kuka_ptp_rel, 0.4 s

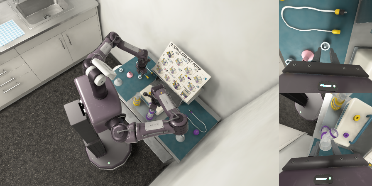R joints 107 23 -118 113 -65 7 -134, 404 -71 235, 0 -1 -100, 75 66 -1, 37. L joints 80 44 -116 74 -56 2 -47, 509 317 67, 0 0 -100, 19 -98 0, 28. Torso joints 926. Base. Camera -14 -451 1553, 26 36 -90, 89 -45 7

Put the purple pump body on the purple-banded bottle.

R: PTP_REL {A1 -0.21, A2 -0.83, A3 -1.18, A4 -0.22, A5 1.18, A6 -0.47, A7 -7.30}
R: GRIP(27.7)
L: PTP_REL {A1 0.01, A2 0.05, A3 0.00, A4 0.08, A5 0.01, A6 -0.04, A7 0.02}
